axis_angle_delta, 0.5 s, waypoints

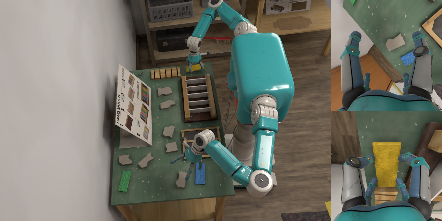R 326 -325 18, 0 1 -100, 59 80 1, 66, tips 0 -40 123, 40 0 123, 0 40 123, -40 0 123. L 399 425 145, 43 18 -89, 4 -98 -18, 126, tips 0 73 123, 73 0 123, 0 -73 123, -73 0 123. Base. Camera 348 1031 1509, 9 -56 -82, -99 -1 -11

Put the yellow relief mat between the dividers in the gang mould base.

right position: 0.0 2.8 6.5; rotation: -0.02 -0.63 0.78 7.1; gripper: 5.1; thumb: 0.0 0.9 -0.2; index: -1.3 0.0 -0.3; middle: 0.0 -1.3 -0.2; ring: 1.1 0.0 -0.2
left position: 0.0 0.0 0.0
base: 0.0 0.0 0.0
